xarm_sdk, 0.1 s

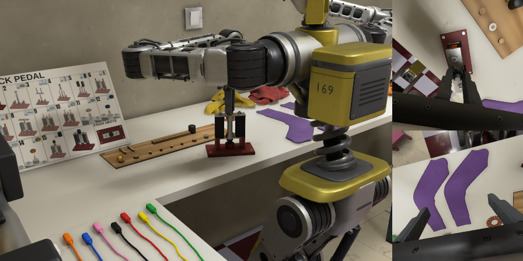R 299 -291 1053, 0 0 -100, 0 100 0, 110. L 306 56 966, 0 0 -100, 58 -81 0, 19. Base. Camera -619 805 1347, 78 -52 -36, -57 -82 -3
right.set_servo_cartesian([299.3, -290.8, 1052.6, 180.0, 0.0, 180.0])
right.set_gripper_position(850)
left.set_servo_cartesian([306.2, 55.5, 966.2, -179.8, 0.0, 35.5])
left.set_gripper_position(148)
base.move(0.0, 0.0, 0.0)

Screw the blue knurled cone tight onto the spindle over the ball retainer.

right.set_servo_cartesian([299.5, -291.0, 1052.3, 180.0, 0.0, 180.0])
left.set_servo_cartesian([306.5, 55.1, 966.2, -179.8, 0.2, 6.5])
left.set_gripper_position(0)
base.move(0.1, 0.0, 0.0)
